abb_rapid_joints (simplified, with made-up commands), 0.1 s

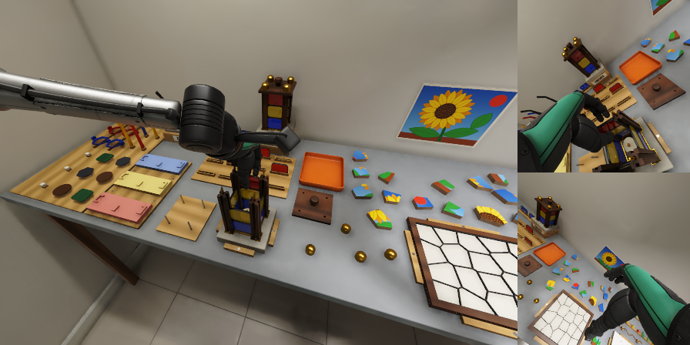R joints 127 80 -66 109 -87 104 -151, 408 -364 418, 1 0 -100, 100 -1 1, 96, tips 15 -12 123, 21 106 124, 4 106 125, -13 107 122, -28 104 102. L joints 130 46 -117 127 65 -64 82, 478 90 148, 2 0 -100, -99 11 -2, 26, tips 15 -27 125, 24 -67 125, 6 -67 125, -10 -41 61, -22 -40 55. Torso joints 208. Base. Head 9 33. Camera 161 13 462, 72 13 -68, 15 -99 -3
T_ROB_R: MoveAbsJ [127.3,80.3,-65.8,108.9,-87.0,104.5,-150.9], v10, fine, tool0;
T_ROB_R: g_MoveTo 96.0;
T_ROB_R: Set_thumb [14.9,-12.0,123.1];
T_ROB_R: Set_index [21.1,105.7,124.2];
T_ROB_R: Set_middle [4.0,106.3,125.3];
T_ROB_R: Set_ring [-12.5,106.7,121.6];
T_ROB_R: Set_little [-28.1,104.4,102.2];
T_ROB_L: MoveAbsJ [129.9,46.1,-117.4,127.0,64.7,-64.2,82.1], v10, fine, tool0;
T_ROB_L: g_MoveTo 25.6;
T_ROB_L: Set_thumb [14.5,-26.6,124.6];
T_ROB_L: Set_index [23.9,-67.4,125.3];
T_ROB_L: Set_middle [6.2,-67.2,125.2];
T_ROB_L: Set_ring [-10.2,-40.9,61.2];
T_ROB_L: Set_little [-22.0,-39.6,55.2];
Set_torso [208.0];
Set_base [0.0,0.0,0.0];
Set_head [8.6,33.3];

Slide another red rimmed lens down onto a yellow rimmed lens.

T_ROB_L: g_MoveTo 26.7;
T_ROB_L: Set_thumb [14.7,-25.7,124.6];
T_ROB_L: Set_index [23.9,-68.1,125.4];
T_ROB_L: Set_middle [6.2,-67.8,125.3];
T_ROB_L: Set_ring [-10.2,-40.9,64.4];
T_ROB_L: Set_little [-21.1,-39.7,58.2];
Set_base [0.1,0.1,0.0];
